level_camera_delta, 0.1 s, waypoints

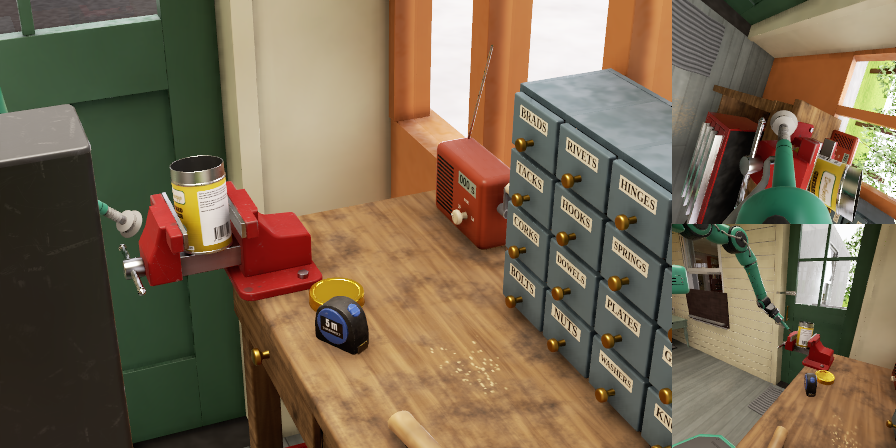R -330 772 1446, 51 69 51, 42 -72 56, 40. Camera 1706, -1 47 88, 100 2 0

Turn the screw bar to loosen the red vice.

R516531495503498503500
